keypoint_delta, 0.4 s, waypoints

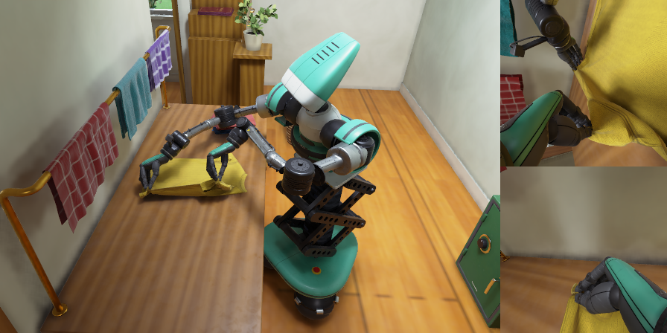R -373 879 1063, -2 65 -76, -100 0 2, 0, tips 16 39 125, 22 52 126, 3 47 124, -12 47 121, -28 49 109. L -106 835 1068, -1 77 -64, 100 -1 -3, 0, tips 13 -39 125, 21 -51 126, 3 -50 125, -12 -47 121, -28 -49 109. Base. Camera 1737, 1 59 81, 100 -2 0

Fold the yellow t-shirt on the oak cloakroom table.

R498488479503526526503526525t503531485i497480491m501494497r500501500l500500500 L495493469509520529509520525t505466484i498520491m501509495r500500500l500500500 B500500500
